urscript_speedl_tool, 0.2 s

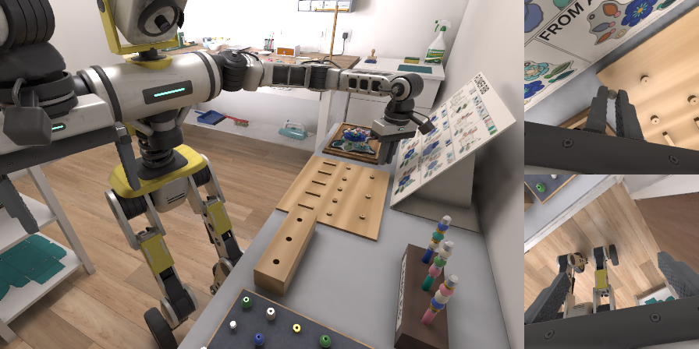R -227 220 272, 0 100 0, -73 0 -68, 110. L 358 404 682, 0 100 0, -96 0 -28, 12. Base. Camera 457, 0 56 83, 100 0 0

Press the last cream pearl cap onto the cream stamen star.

speedl(in_tool([0.000, 0.000, 0.000, 0.00, 0.00, 0.00]), a=5) # right
rq_move(0) # right
speedl(in_tool([0.000, 0.000, 0.000, 0.00, 0.00, 0.00]), a=5) # left
rq_move(255) # left
set_base([0.000, 0.000, 0.00])
